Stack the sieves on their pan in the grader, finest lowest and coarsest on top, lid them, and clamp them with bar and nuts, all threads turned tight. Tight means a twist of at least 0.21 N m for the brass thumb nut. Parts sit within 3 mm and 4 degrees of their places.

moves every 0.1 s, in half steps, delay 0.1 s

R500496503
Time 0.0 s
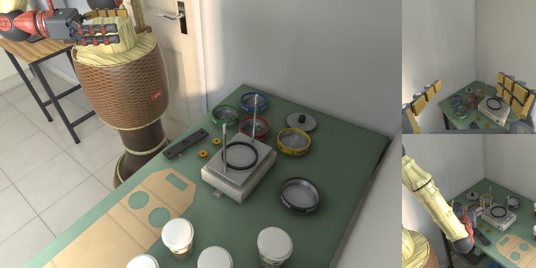C543 R441564421600508504504499400132e389472473

B500498500
B500492500
R497498503 B501483500
B501475500
B501467500
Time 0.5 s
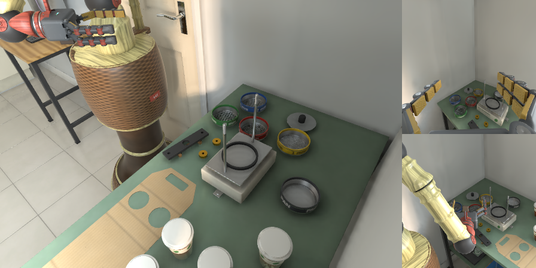C543 R437563416600508504504499400132e386472468

B502459500
B502453500
B502448500
B502444500
B502441500
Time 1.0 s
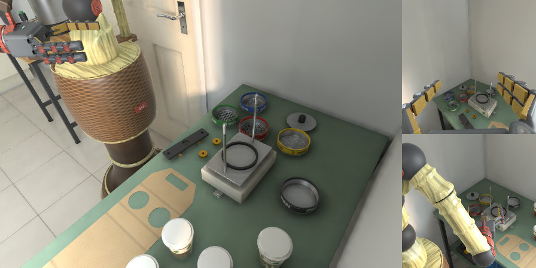C543 R425563398600508504504500400132e375472452

B502439500
B503438500
B503439500
B502441500
B502444500
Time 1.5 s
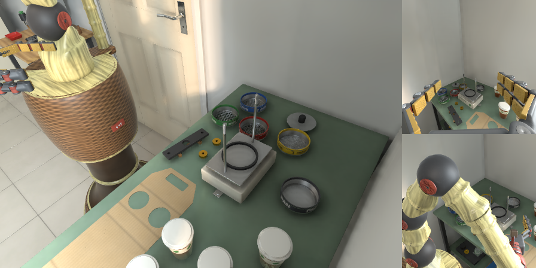C543 R405564368600508504504500400132e354472421

B502448500
B502454500
B502461500
B501468500
B501476500
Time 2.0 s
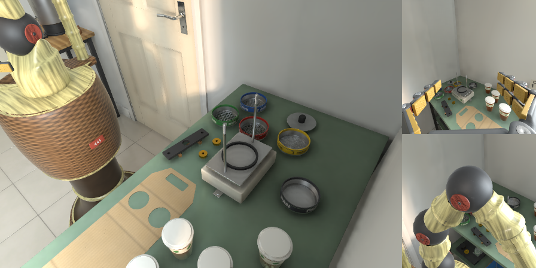C543 R393564350600508504504500400132e343471405

B501485500
B500493500
hold
hold
hold
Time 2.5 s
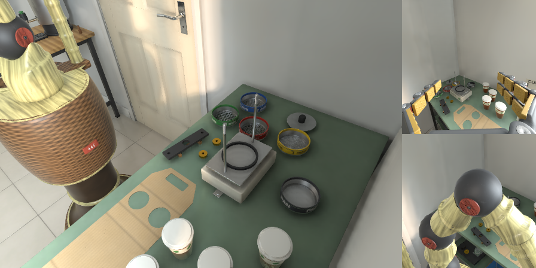C543 R390563347600508504504499400132e339471399

hold
hold
hold
hold
R520502507500496506486
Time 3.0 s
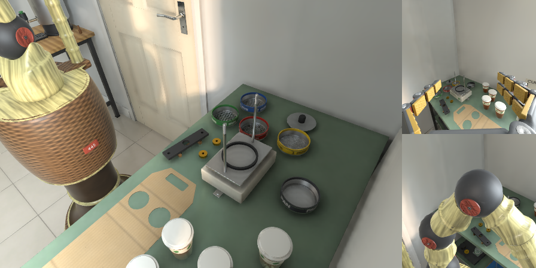C543 R390564346600508504504500400132e339472398

R543510509502492513500
R569518510504488520500
R584524514506486527500
R591524515505484531500
R589524515505484534500
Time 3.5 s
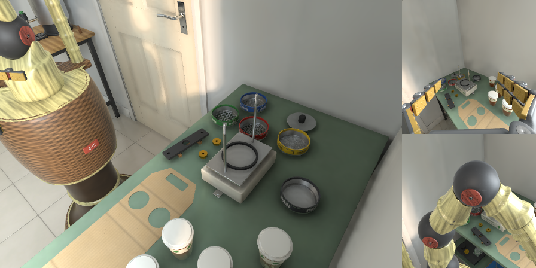C543 R406568348596523515514505401132e345470400

R591524515503488535500
R597526514499494537500
R601526516496500537500
R600526514495502536500
R601526513496506534500
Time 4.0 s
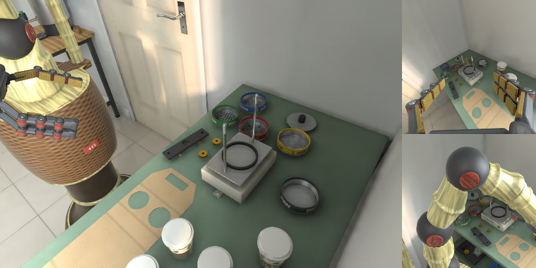C543 R434577351581554523519513403118e359467408

R603528511495510533500
R603526511493516529500
R603524511490520523500
R603524511490524520500
R603524511491526516500
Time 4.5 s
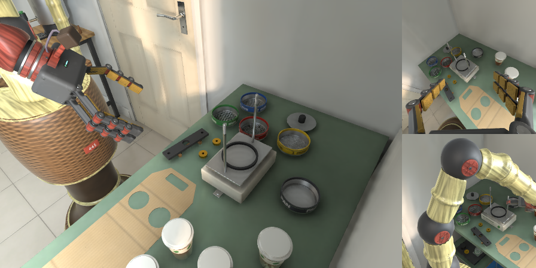C543 R462585353567574510502512401118e369466412

R604524510489526512500
R602526508489528509500
R602526508489530503500
R604524510489530501500
R603526511490528496500
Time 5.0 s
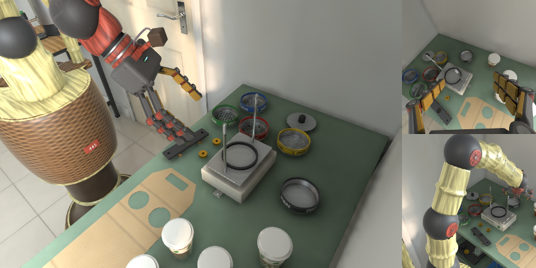C543 R487592355561579490479504402118e381468412

R605526508490528493500
R602530508490528491500
R602528508491526489500
R597528512492524485500
R595526510492520482500
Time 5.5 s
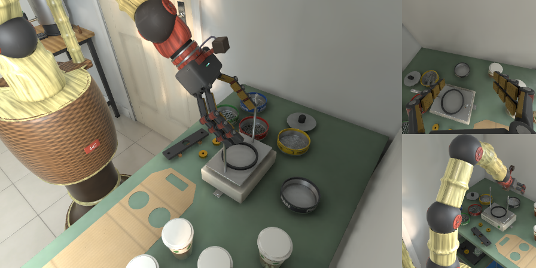C543 R515601358560574469456498410118e401478412

R593526510493518483500
R586528509495516485500
R568528507497510489500
R544528507497504492500
R522512506498502496500
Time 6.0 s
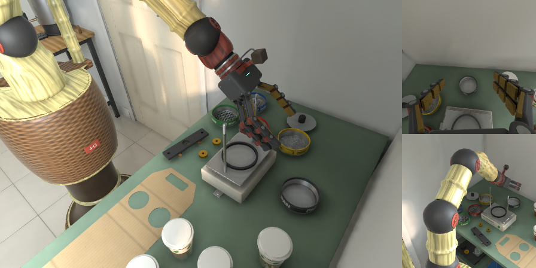C543 R538610360563565458444500417118e415499416

hold
R499494499
hold
R497500497
R498514496
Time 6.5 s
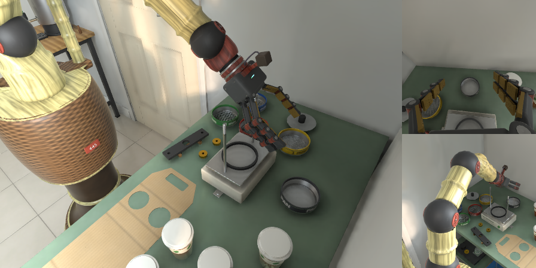C543 R539610361563565457444500417118e416501416

R501532496
R504558496
R507576493500502500500
R508590491
R509592492500502500500
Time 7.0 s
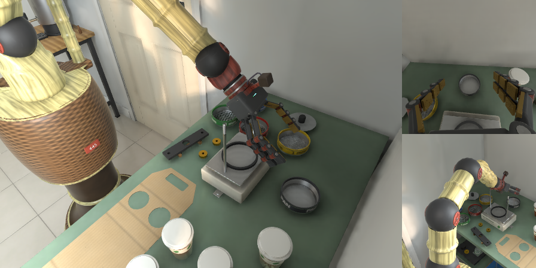C543 R542627359562565457443499418118e422514414

R507586493
R505574494501502499500
R504554496e526556491
R503538497e525538493
R500518497e518524492
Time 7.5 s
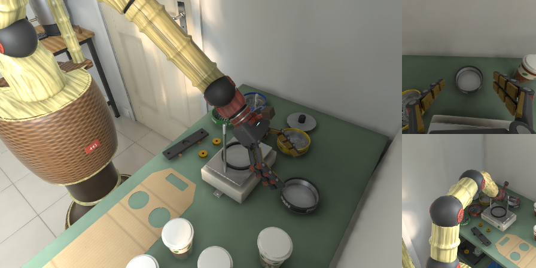C543 R544646358562565456442500418118e427529412

Re511514494
hold
hold
hold
R497498500
R494496500
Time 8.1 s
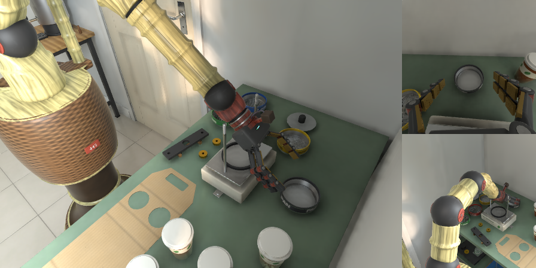C543 R544647357562565456442500418118e428530412

hold
hold
hold
R507506493
R516520488
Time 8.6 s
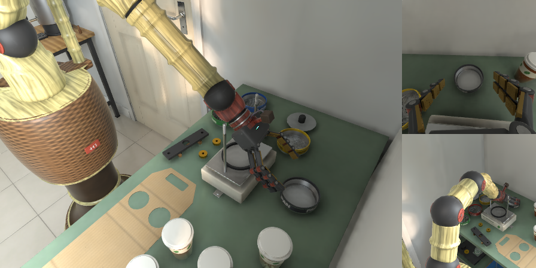C543 R544647357562565456442500418118e427530412

R524538482
R529546480
R523546483
R516540488
R508530491
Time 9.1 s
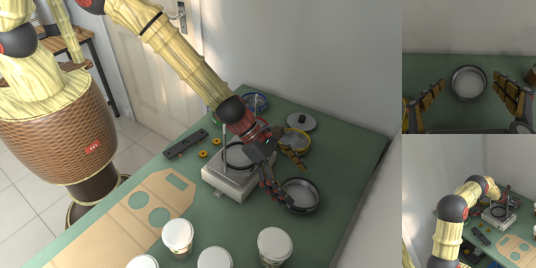C543 R551657353561566456442500418118e434540409

R505520494
R500508497
hold
hold
R497496500
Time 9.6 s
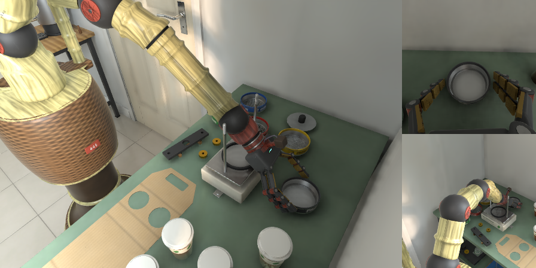C543 R552662352562565456442500418118e436546408

hold
R497498500500500500473
R497496500
R499494501
hold
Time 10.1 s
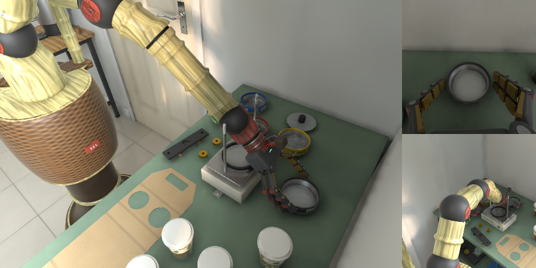C543 R553663352562565456442500418117e436546408

R497496500
hold
hold
hold
hold
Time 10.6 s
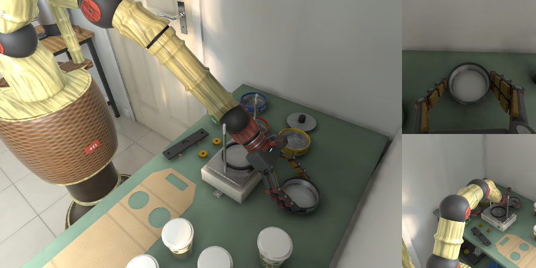C543 R553662352562565456442500418103e436546408

R496476499
R494452500
R490418505
R479402511500502500500
R468394517
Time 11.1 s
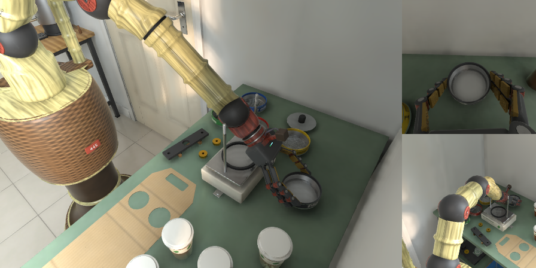C543 R552654352562565456442500418103e434539408

R462396522500504500500
R459396522500504500500
R459398522501504501500
R457398524501504501500
R455400527499504501500
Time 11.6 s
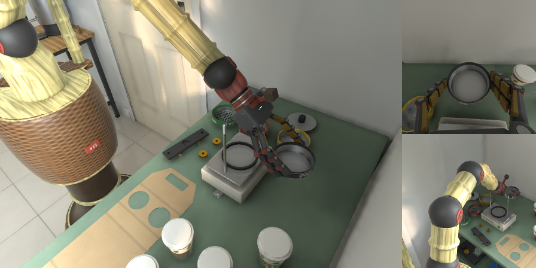C543 R543628358561565455440500420103e424514414

R451402531499504501500
R447406536500504500500
R439414542501506501500
R432424546
R427440555500504500500
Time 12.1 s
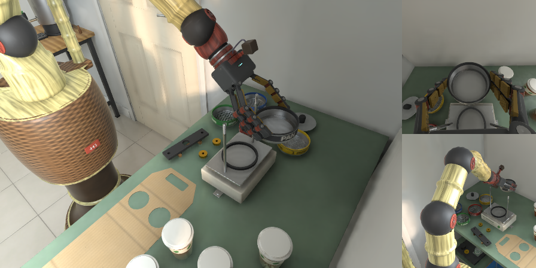C543 R530604367559565452437500422103e410492421

R423458560500504500500
R423482562501506501500
R427506561
R432540555500504503500
R436564550499504501500
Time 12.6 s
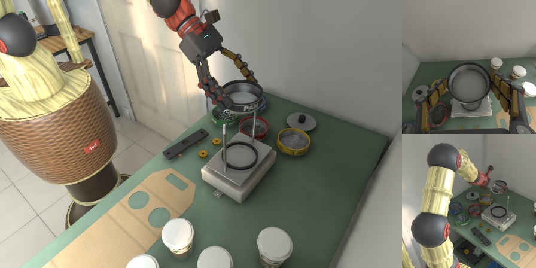C543 R511596383557565450434500425103e393482430

R444580544500504500500
R453588538501504499500
R459592533
R463596529501502501500
R467592525501502501500
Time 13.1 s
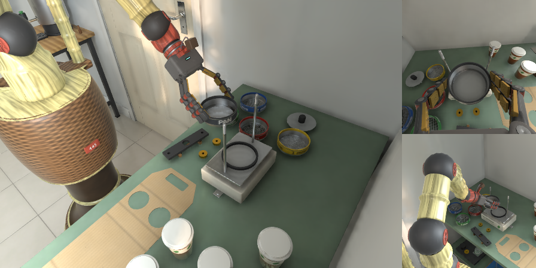C543 R497620395555565448431500427103e395494435

R473584521500502500500
R478564515
R485546511
R489522506
R493506502
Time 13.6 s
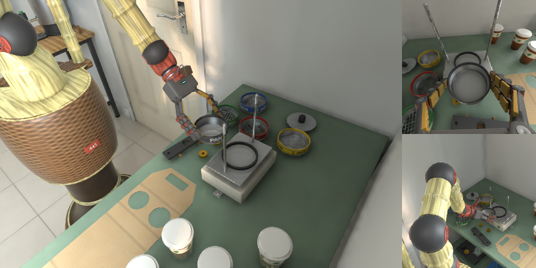C543 R493639399554565447430500428103e401504436

hold
R497496500500502500500
hold
hold
hold
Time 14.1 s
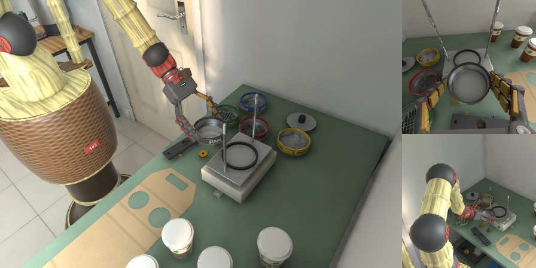C543 R492639399554565447430500429103e401504437

hold
R497494497
hold
hold
hold
R511496488
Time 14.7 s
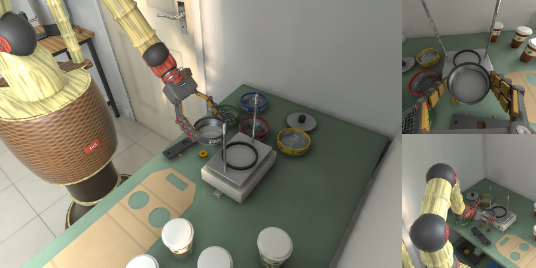C543 R492639399554565447430500429103e401504436

R525496474
R546498458
R556500446500498500500
R562500443
R558498444
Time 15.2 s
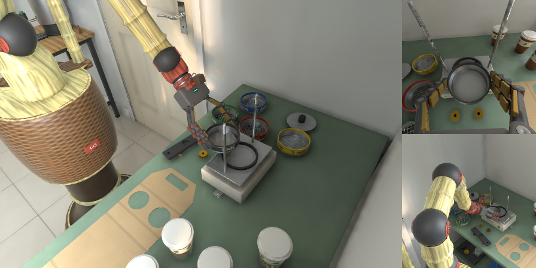C543 R505640388554566448430500428103e408508431

R547498456
R534500468
R517508483
R505512494
R497516497
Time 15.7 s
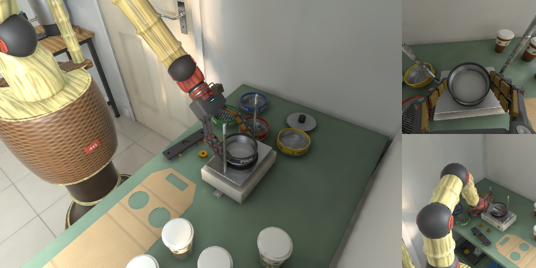C543 R513642380554566448431500428103e414512427

R497512500
R496508499
hold
hold
R497498500500500500510
R499496499500500500506
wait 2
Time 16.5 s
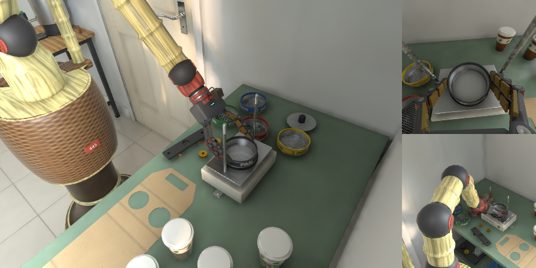C543 R513645380554565447431500428103e415515427

hold
hold
hold
hold
R484482512
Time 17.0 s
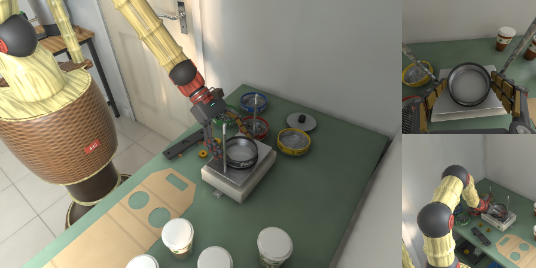C543 R514645380554565447431500428109e415515427

R472466526500500500509
R464452543
R466450556
R490466571
R519488581500502500500
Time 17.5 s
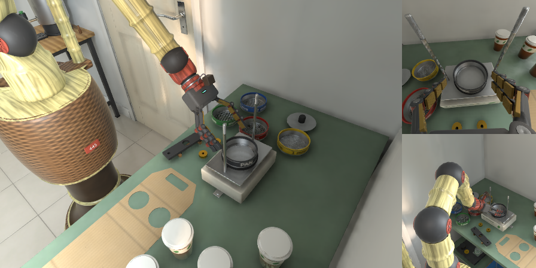C543 R507636390555565447431500428117e408506433

R550504585
R570508581499500499500
R582510573
R587512562
R594518539
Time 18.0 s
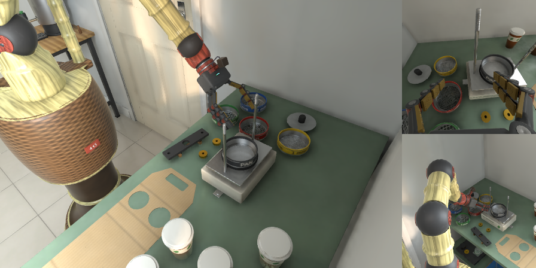C543 R521638410554565446430499429118e419510442

R599526519
R595532499
R586530488500498497500
R567524482
R547516483
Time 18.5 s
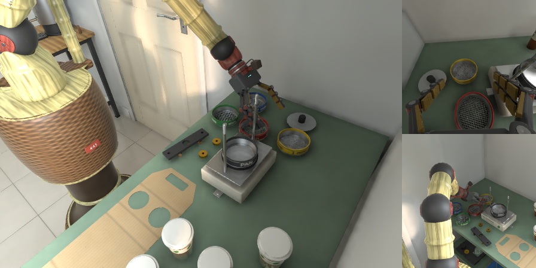C543 R549647414554565446430499429118e439528445

R523504489
hold
hold
hold
R507504490
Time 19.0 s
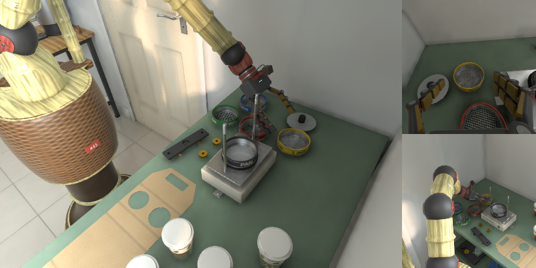C543 R553649412555564446430500428118e440530444

R517514481
R525528472
R527536470
R520540475
R513536485
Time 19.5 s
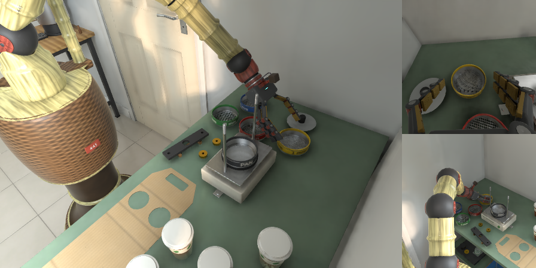C543 R558655407554565446430499429118e445537441

R507528490
R503520494
R501508496
hold
hold
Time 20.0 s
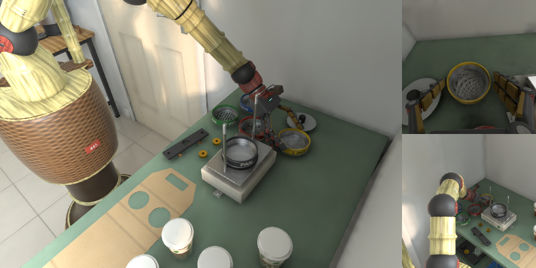C543 R561663404555564446430500428118e447545440

hold
hold
R497496500501500499473
hold
hold
hold
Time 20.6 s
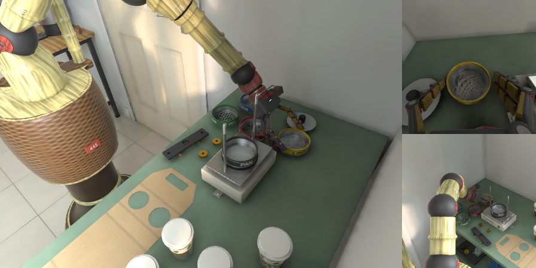C543 R561663404555564447430500428118e447544439

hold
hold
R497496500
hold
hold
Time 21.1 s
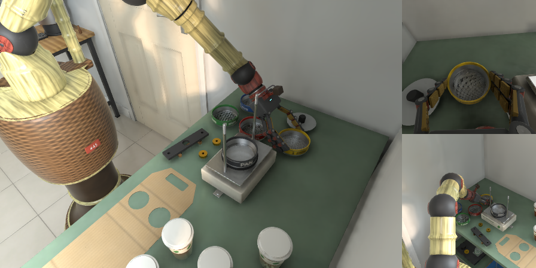C543 R562663404555564447430501428103e447544440

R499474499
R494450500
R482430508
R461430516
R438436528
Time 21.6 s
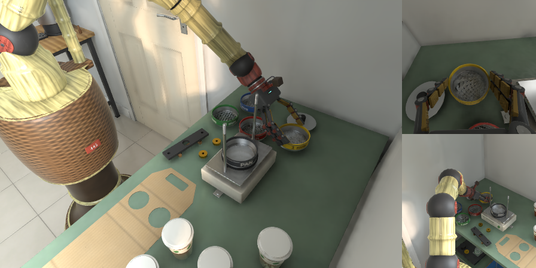C543 R558651406556564447431501428103e443534440

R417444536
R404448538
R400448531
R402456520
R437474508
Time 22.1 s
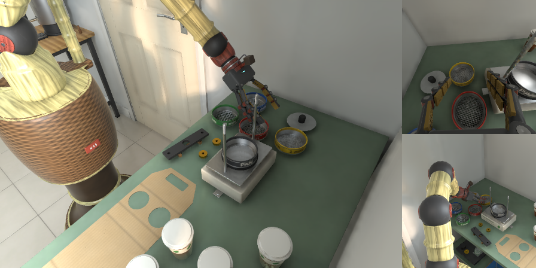C543 R535638415556564447431501428091e426515445

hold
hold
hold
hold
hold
